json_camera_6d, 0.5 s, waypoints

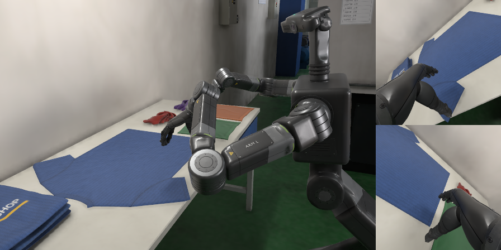R 72 -36 1493, 3 94 33, -92 -10 38, 96, tips 15 -12 123, 21 106 124, 4 106 125, -13 107 122, -28 104 102. L -24 66 1135, 3 94 33, 92 10 -38, 96, tips 15 12 123, 21 -106 124, 4 -106 125, -13 -107 122, -28 -104 102. Base. Camera 1405, -3 -94 -33
{"right": {"position": [0.072, -0.036, 1.493], "rotation": [-0.390, 0.316, -0.865, -0.920, -0.104, 0.377], "gripper": 0.096, "thumb": [0.015, -0.012, 0.123], "index": [0.021, 0.106, 0.124], "middle": [0.004, 0.106, 0.125], "ring": [-0.013, 0.107, 0.122], "little": [-0.028, 0.104, 0.102]}, "left": {"position": [-0.024, 0.066, 1.135], "rotation": [0.390, -0.317, 0.865, 0.920, 0.102, -0.377], "gripper": 0.096, "thumb": [0.015, 0.012, 0.123], "index": [0.021, -0.106, 0.124], "middle": [0.004, -0.106, 0.125], "ring": [-0.013, -0.107, 0.122], "little": [-0.028, -0.104, 0.102]}, "base": [0.000, 0.000, 0.000]}

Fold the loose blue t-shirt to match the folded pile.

{"right": {"position": [0.072, -0.037, 1.495], "rotation": [-0.390, 0.317, -0.865, -0.920, -0.101, 0.378], "gripper": 0.096, "thumb": [0.015, -0.012, 0.123], "index": [0.021, 0.106, 0.124], "middle": [0.004, 0.106, 0.125], "ring": [-0.013, 0.107, 0.122], "little": [-0.028, 0.104, 0.102]}, "left": {"position": [-0.024, 0.066, 1.137], "rotation": [0.390, -0.318, 0.864, 0.920, 0.101, -0.379], "gripper": 0.096, "thumb": [0.015, 0.012, 0.123], "index": [0.021, -0.106, 0.124], "middle": [0.004, -0.106, 0.125], "ring": [-0.013, -0.107, 0.122], "little": [-0.028, -0.104, 0.102]}, "base": [0.006, 0.018, -0.008]}
